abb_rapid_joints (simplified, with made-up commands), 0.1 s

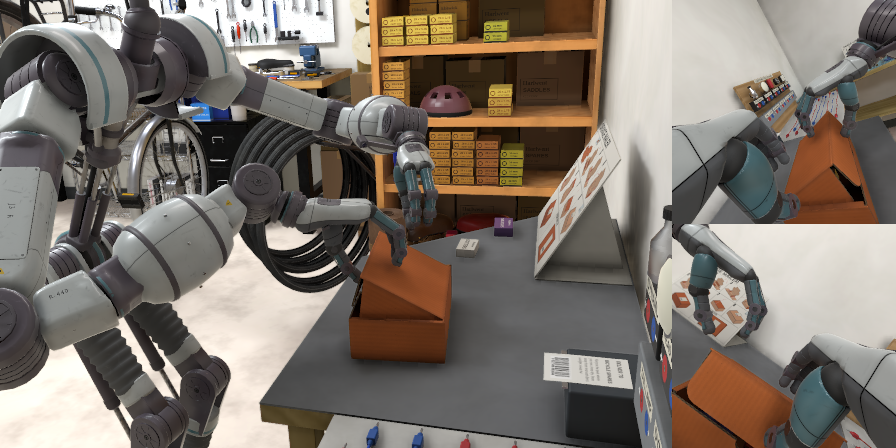R joints 49 49 -43 135 10 -61 51, 632 -98 140, 42 18 -89, 85 27 45, 60, tips 22 13 153, 29 93 154, 6 94 154. L joints 70 54 -52 117 81 -39 -10, 659 68 169, 15 -40 -91, -49 77 -42, 45, tips 21 -25 153, 30 -91 155, 6 -90 154. Torso joints 459. Base. Camera 993 -1142 591, -36 87 -32, 93 37 -6
T_ROB_R: MoveAbsJ [49.2,48.6,-42.5,134.8,10.4,-60.8,50.5], v10, fine, tool0;
T_ROB_R: g_MoveTo 59.7;
T_ROB_R: Set_thumb [22.2,13.5,153.2];
T_ROB_R: Set_index [29.5,93.4,154.5];
T_ROB_R: Set_middle [5.7,93.7,154.4];
T_ROB_L: MoveAbsJ [69.8,54.1,-52.4,117.1,80.5,-38.8,-9.8], v10, fine, tool0;
T_ROB_L: g_MoveTo 44.9;
T_ROB_L: Set_thumb [21.4,-25.4,153.3];
T_ROB_L: Set_index [30.1,-91.1,154.9];
T_ROB_L: Set_middle [5.6,-90.4,154.1];
Set_torso [459.4];
Set_base [0.0,0.0,0.0];

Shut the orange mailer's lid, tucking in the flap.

T_ROB_R: MoveAbsJ [44.3,49.1,-41.1,133.8,2.9,-52.0,52.1], v200, fine, tool0;
T_ROB_R: g_MoveTo 52.1;
T_ROB_R: Set_thumb [21.9,21.7,153.2];
T_ROB_R: Set_index [29.5,91.3,154.5];
T_ROB_L: MoveAbsJ [76.0,51.6,-54.7,114.1,81.4,-49.2,-11.9], v300, fine, tool0;
T_ROB_L: g_MoveTo 46.0;
T_ROB_L: Set_thumb [21.5,-24.8,152.9];
T_ROB_L: Set_index [30.0,-90.5,154.8];
T_ROB_L: Set_middle [5.7,-90.8,154.1];
Set_base [-0.1,0.0,0.0];
